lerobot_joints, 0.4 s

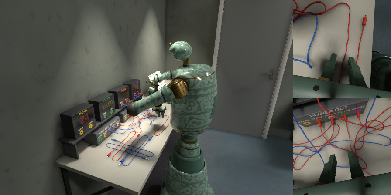R joints 78 47 -81 136 92 -115 122, 412 -167 212, 41 0 -91, 1 -100 1, 26. L joints 68 16 -99 120 75 -75 32, 263 -76 96, -5 -44 -90, -99 11 0, 25. Torso joints 351. Base. Camera -157 1193 753, 38 -86 -34, -92 -39 -2
{"right_j1.pos": 77.9, "right_j2.pos": 47.5, "right_j3.pos": -81.2, "right_j4.pos": 135.6, "right_j5.pos": 91.8, "right_j6.pos": -114.7, "right_j7.pos": 122.3, "right_grip.pos": 24, "left_j1.pos": 68.3, "left_j2.pos": 15.5, "left_j3.pos": -99.3, "left_j4.pos": 119.5, "left_j5.pos": 74.5, "left_j6.pos": -75.2, "left_j7.pos": 32.4, "left_grip.pos": 23, "t1.pos": 350.8, "forward.pos": 0.0, "left.pos": 0.0, "turn_left.pos": 0.0}

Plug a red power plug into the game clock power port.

{"right_j1.pos": 78.0, "right_j2.pos": 47.2, "right_j3.pos": -81.2, "right_j4.pos": 135.5, "right_j5.pos": 92.0, "right_j6.pos": -114.8, "right_j7.pos": 122.4, "right_grip.pos": 24, "left_j1.pos": 68.3, "left_j2.pos": 15.7, "left_j3.pos": -99.3, "left_j4.pos": 119.6, "left_j5.pos": 74.5, "left_j6.pos": -75.1, "left_j7.pos": 32.3, "left_grip.pos": 23, "t1.pos": 350.8, "forward.pos": -34.2, "left.pos": -34.7, "turn_left.pos": -0.1}
